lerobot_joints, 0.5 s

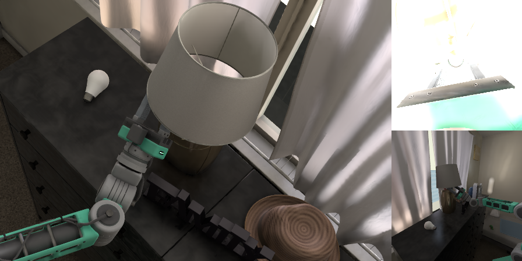R joints 66 -7 23 89 -47 -42 142, 474 -453 301, 76 -40 51, 61 71 -36, 57. Torso joints 516. Camera -161 -346 1271, 48 -15 -87, -2 -99 16
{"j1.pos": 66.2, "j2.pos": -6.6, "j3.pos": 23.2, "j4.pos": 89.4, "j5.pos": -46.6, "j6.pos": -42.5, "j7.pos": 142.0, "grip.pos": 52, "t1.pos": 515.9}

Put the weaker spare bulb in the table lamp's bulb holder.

{"j1.pos": 63.1, "j2.pos": 3.1, "j3.pos": 22.5, "j4.pos": 78.8, "j5.pos": -46.9, "j6.pos": -50.4, "j7.pos": 139.3, "grip.pos": 47, "t1.pos": 515.9}
